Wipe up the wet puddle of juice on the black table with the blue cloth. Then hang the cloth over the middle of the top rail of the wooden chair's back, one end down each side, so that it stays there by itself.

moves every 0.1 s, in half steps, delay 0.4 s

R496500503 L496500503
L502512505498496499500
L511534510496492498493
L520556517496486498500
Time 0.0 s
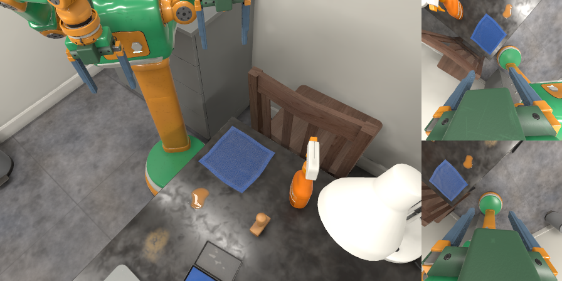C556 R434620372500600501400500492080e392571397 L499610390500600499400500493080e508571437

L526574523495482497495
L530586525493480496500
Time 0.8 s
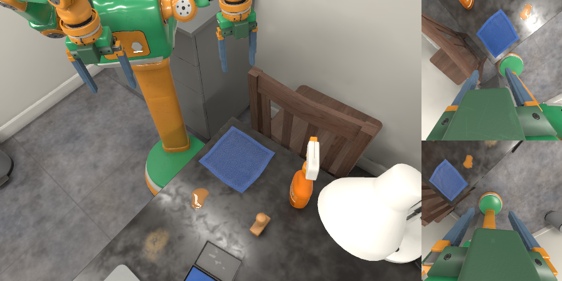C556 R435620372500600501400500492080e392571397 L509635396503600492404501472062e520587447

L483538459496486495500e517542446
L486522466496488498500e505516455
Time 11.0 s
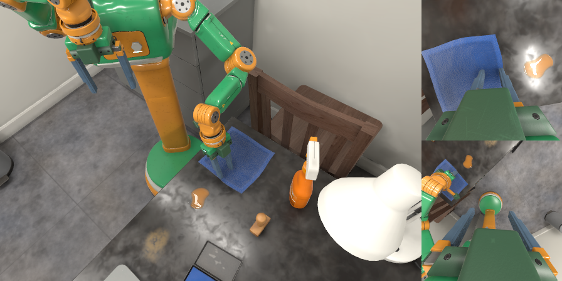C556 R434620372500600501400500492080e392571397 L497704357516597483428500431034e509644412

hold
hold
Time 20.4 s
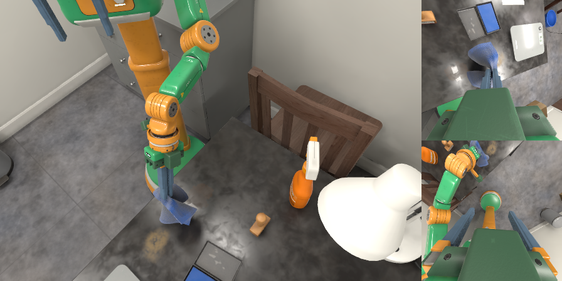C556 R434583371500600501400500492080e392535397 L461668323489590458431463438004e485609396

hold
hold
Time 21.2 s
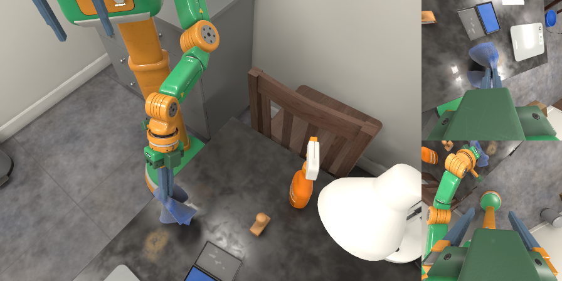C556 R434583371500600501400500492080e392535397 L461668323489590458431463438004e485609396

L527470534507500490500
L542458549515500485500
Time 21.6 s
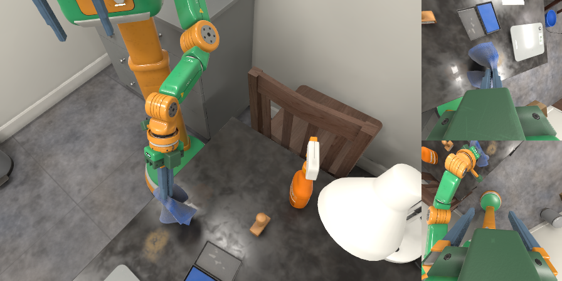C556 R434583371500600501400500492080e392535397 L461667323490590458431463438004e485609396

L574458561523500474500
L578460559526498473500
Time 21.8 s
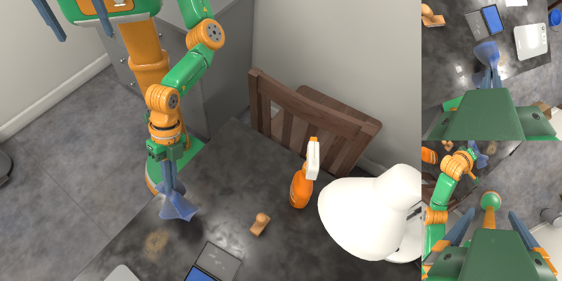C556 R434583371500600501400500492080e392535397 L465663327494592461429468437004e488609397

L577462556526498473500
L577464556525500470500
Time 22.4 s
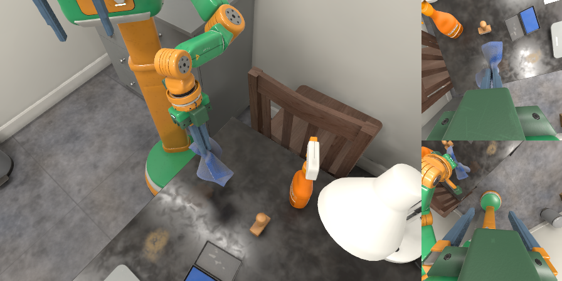C556 R434583371500600501400500492080e392535397 L489649346518597484425503433004e499603399

L581462560526498473500e531446509
L582464563526498473500e530448516
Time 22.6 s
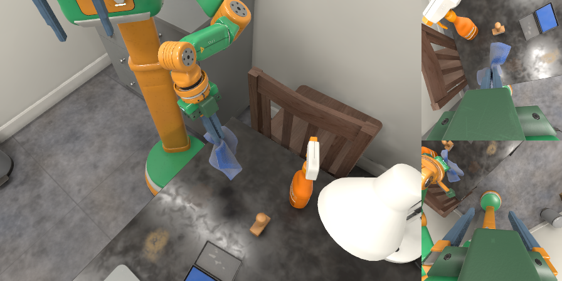C556 R434583371500600501400500492080e392535397 L497645351528596491426516434004e503600399

L586464565526498473500e529450522
L585468567523498474500e528460528
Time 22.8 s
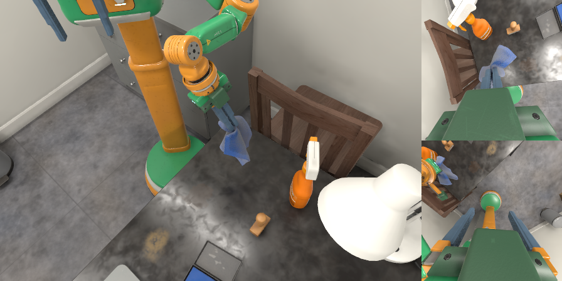C556 R434583371500600501400500492080e392535397 L505641357537593500428528436004e507594400

L584474569521500477500e529470535
L584480569520500479500e527480539
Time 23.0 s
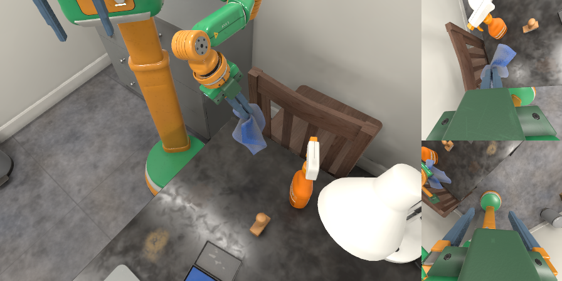C556 R434583371500600501400500492080e392535397 L514637363546589508432540439004e511588401

L583482570520498479500e524486540
L581486569517498480500e523492543
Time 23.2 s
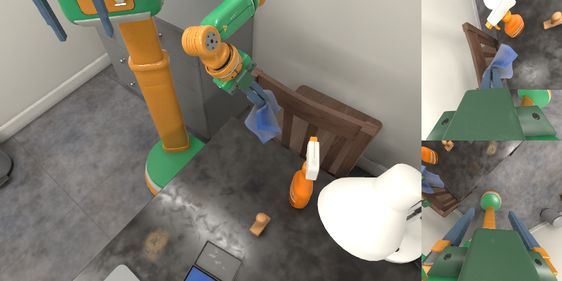C556 R434583371500600501400500492080e391534397 L526633371556581517438554444004e517581406

L581490569516500481500
L579490568515500483500
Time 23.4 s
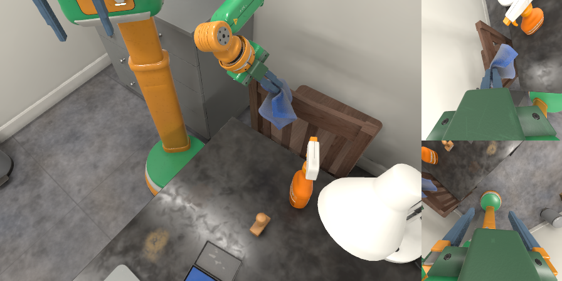C556 R434583371500600501400500492080e391535397 L536631378561576522442562448004e520578411

L578492568515500483500
L570508561513500484500
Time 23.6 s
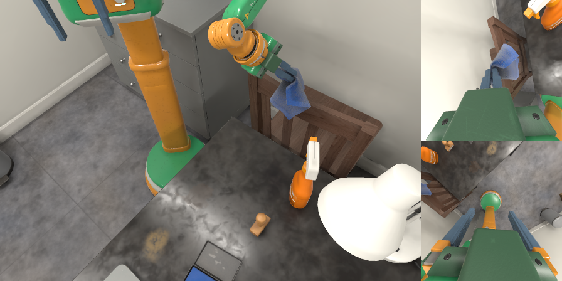C556 R434583371500600501400500492080e391535397 L542629384565571526445568451004e521578413

L556526552512500486500
L532544530
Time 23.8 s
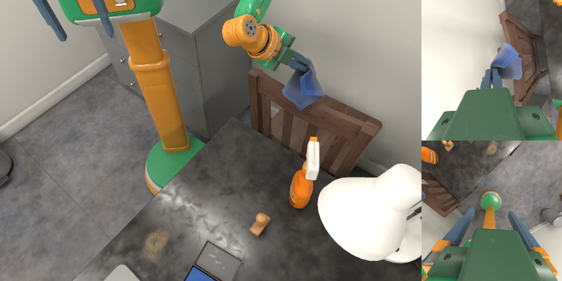C556 R434583371500600501400500492080e391535397 L552628391569566530450574455004e524577419

L508556511
L498552504
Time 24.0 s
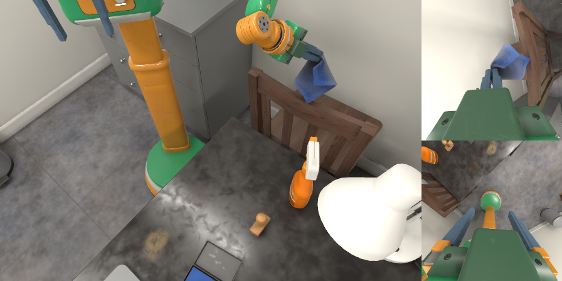C556 R434583372500600501400500492080e391535397 L560628398573560533454579459004e526578425

L497538501500500500500
L496520503
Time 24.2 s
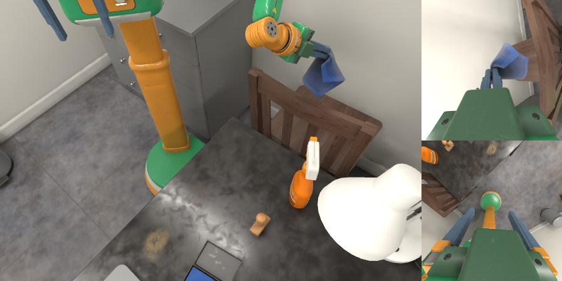C556 R434583372500600501400500492080e391535397 L566632403576555536458582462004e526579428

R497500505
hold
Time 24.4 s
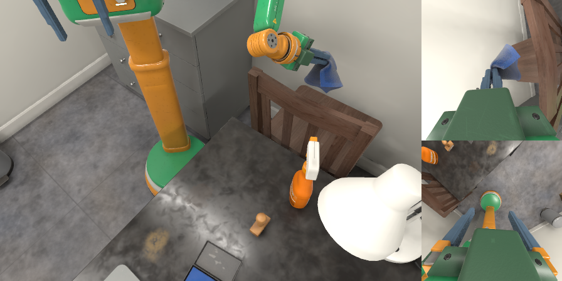C556 R434583371500600501400500492080e391535397 L567638404576554536458583463004e526581427

hold
hold
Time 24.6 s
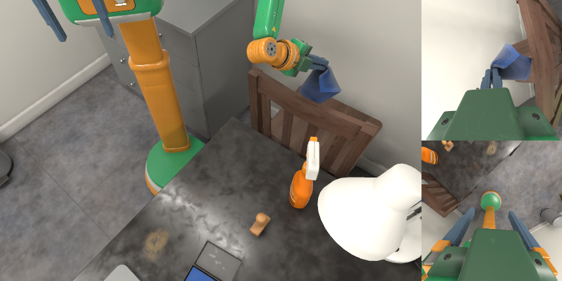C556 R434583371500600501400500492080e391535397 L567642403576554536459583463004e525582425

hold
hold
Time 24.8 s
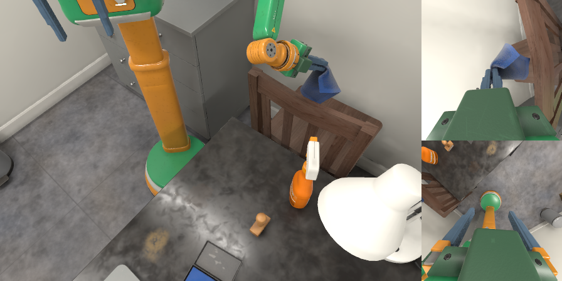C556 R434583372500600501400500492080e391535397 L567642404576554536458583462004e525582425

hold
hold
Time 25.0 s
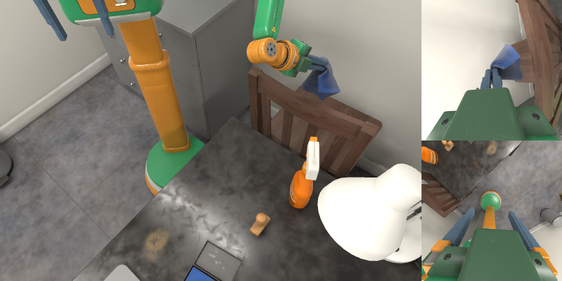C556 R434583372500600501400500492080e391535397 L567642404576555536458583462004e525582425

hold
hold
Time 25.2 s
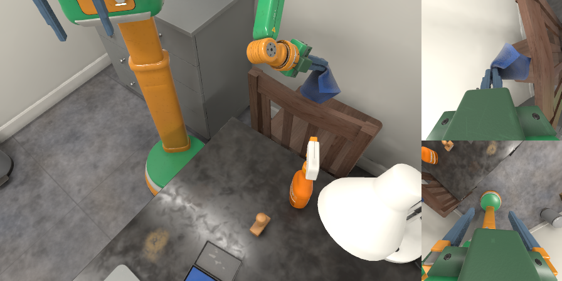C556 R434583371500600501400500492080e391535397 L567642404576555536458583462004e525582425

hold
hold
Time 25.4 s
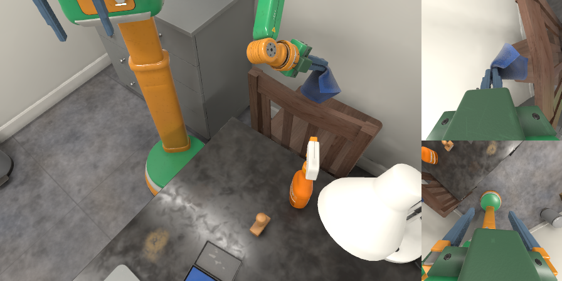C556 R434583371500600501400500492080e391535397 L567642404576555536458583462004e525582425

hold
hold
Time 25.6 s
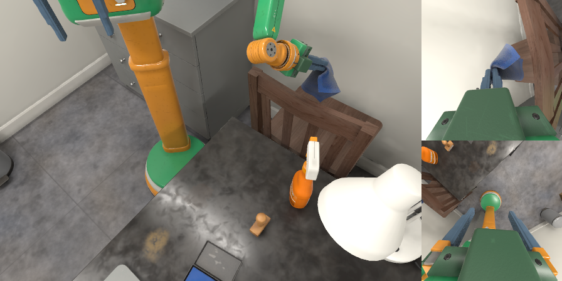C556 R434583372500600501400500492080e391535397 L567642404576555536458583462004e525582425

hold
hold
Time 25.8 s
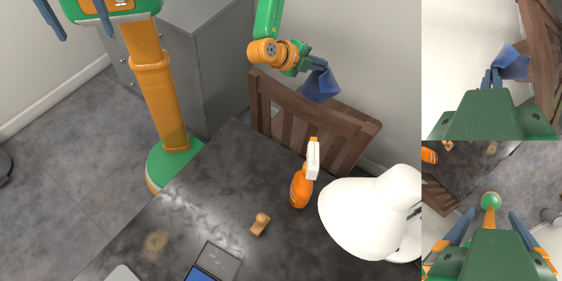C556 R434583372500600501400500492080e391535397 L567642404576555536458583462004e525582425

hold
hold
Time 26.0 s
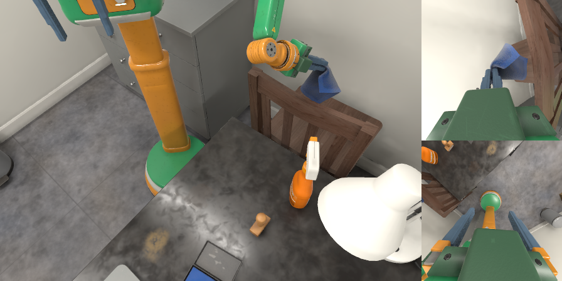C556 R434583371500600501400500492080e391535397 L567642404576554536458583462004e525582425

hold
hold
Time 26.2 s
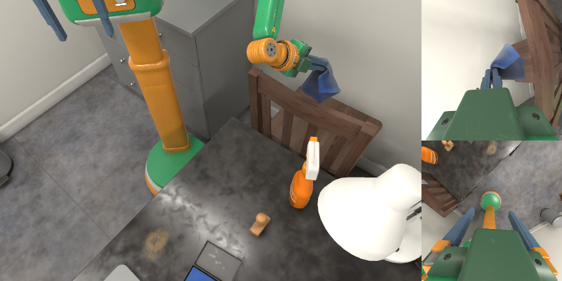C556 R434583372500600501400500492080e391535397 L567642404576555536458583462004e525582425

hold
hold
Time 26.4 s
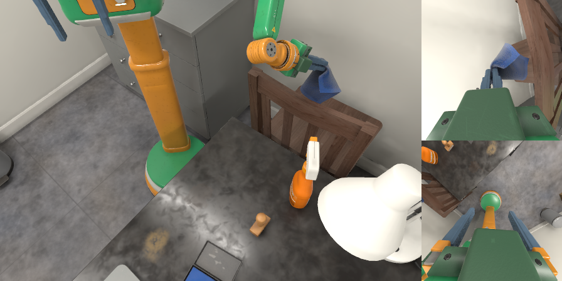C556 R434583372500600501400500492080e391535397 L567642404576555536458583462004e525582425

hold
hold
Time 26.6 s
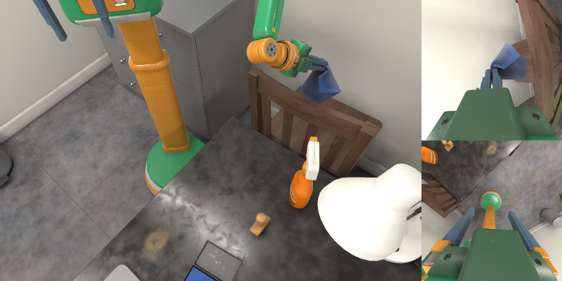C556 R434583372500600501400500492080e391535397 L567642404576555536458583462004e525582425

hold
hold
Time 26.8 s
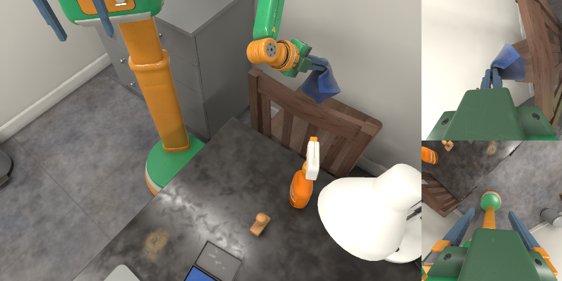C556 R434583372500600501400500492080e391535397 L567642404576555536458583462004e525582425

hold
hold
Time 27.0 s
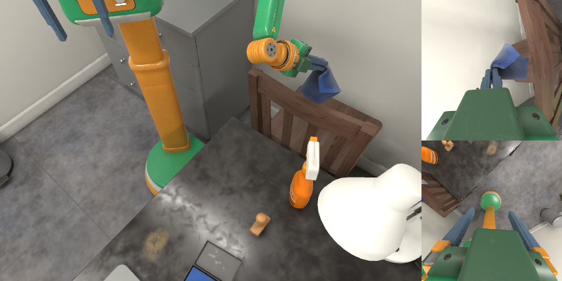C556 R434583372500600501400500492080e391535397 L567642404576555536458583462004e525582425

hold
hold
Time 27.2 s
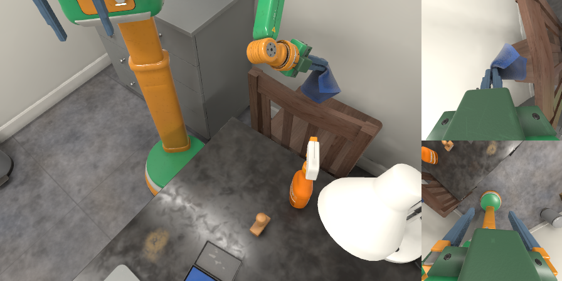C556 R434583372500600501400500492080e391535397 L567642404576555536458583462004e525582425

hold
hold
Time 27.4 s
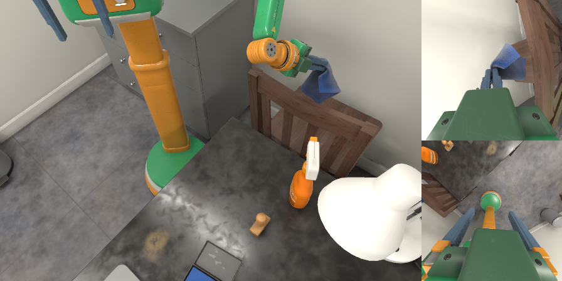C556 R434583372500600501400500492080e391535397 L567642404576555536458583462004e525582425

hold
hold
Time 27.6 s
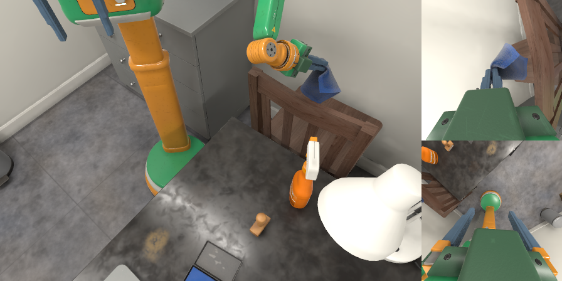C556 R434583372500600501400500492080e391535397 L567642404576555536458583462004e525582425

hold
hold
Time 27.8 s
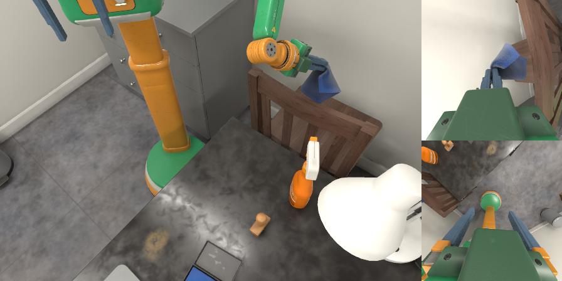C556 R434583372500600501400500492080e391535397 L567642404576555536458583462004e525582425

hold
hold
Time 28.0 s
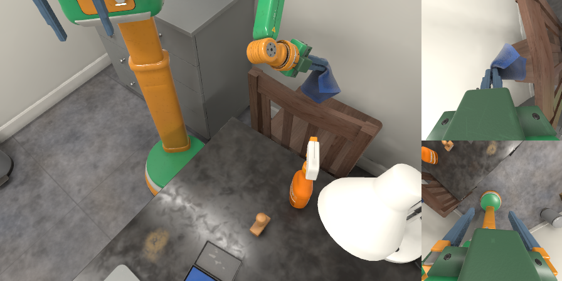C556 R434583372500600501400500492080e391535397 L567642404576555536458583462004e525582425

hold
hold
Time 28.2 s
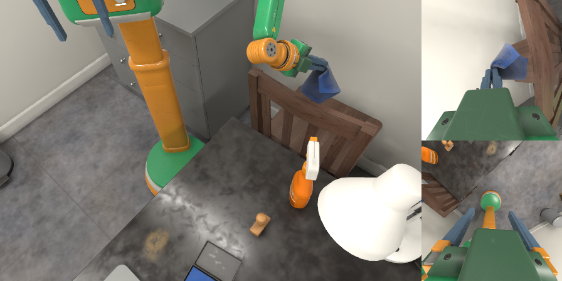C556 R434583372500600501400500492080e391535397 L567642404576555536458583462004e525582425

hold
hold
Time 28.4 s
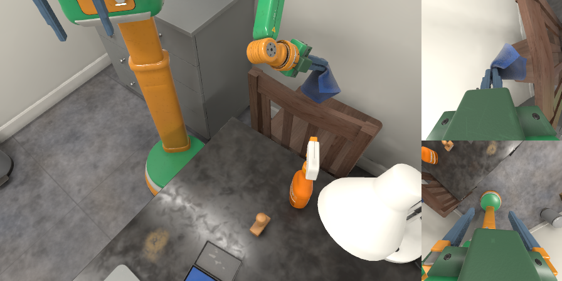C556 R434583372500600501400500492080e391535397 L567642404576555536458583462004e525582425

hold
hold
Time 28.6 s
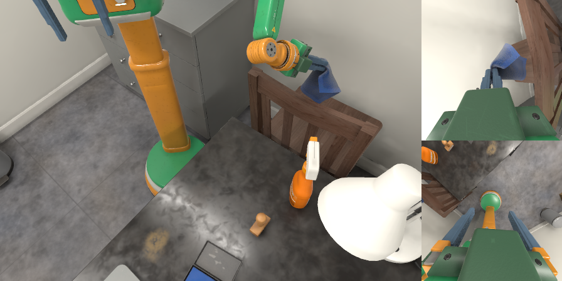C556 R434583372500600501400500492080e391535397 L567642404576555536458583462004e525582425

hold
hold
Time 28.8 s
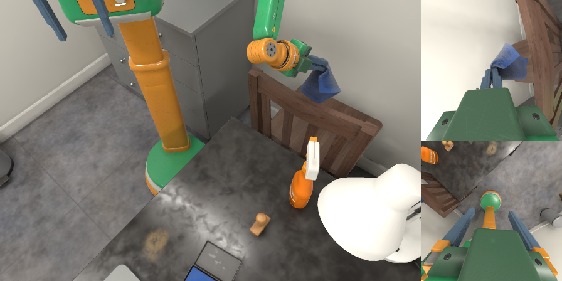C556 R434583372500600501400500492080e391535397 L567642404576555536458583462004e525582425

hold
hold
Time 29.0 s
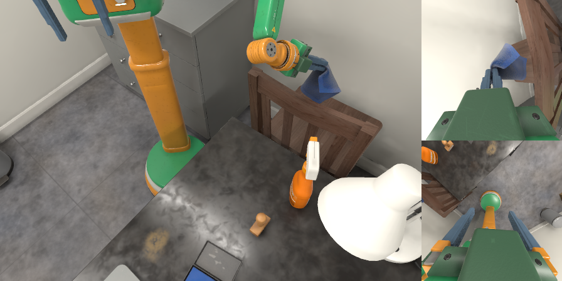C556 R434583372500600501400500492080e391535397 L567642404576555536458583462004e525582425

hold
L481500484500502500500
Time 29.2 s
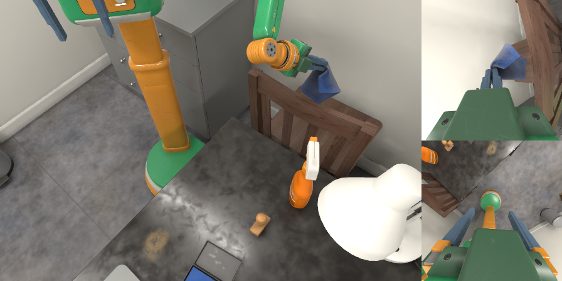C556 R434583372500600501400500492080e391535397 L567642404576555536458583462004e525582425

L465502464497502501500
L454504454496504503500
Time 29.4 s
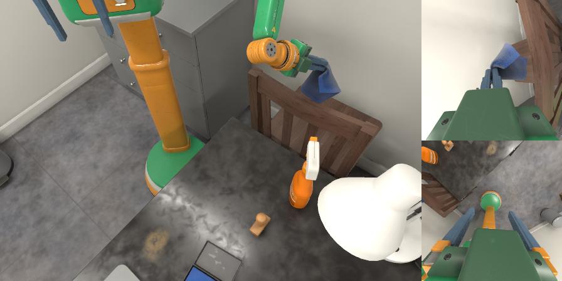C556 R434583372500600501400500492080e391535397 L567642404576555536458583462004e525582425

L453506451496504503500
L458520455498504504500e477510450
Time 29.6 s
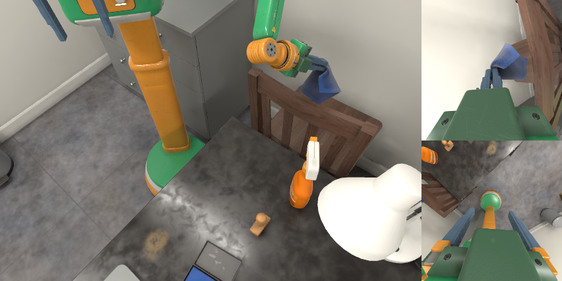C556 R434583372500600501400500492080e391535397 L566642403576555535458583462004e525582425

L465538464e473514452
L476554476497502501500
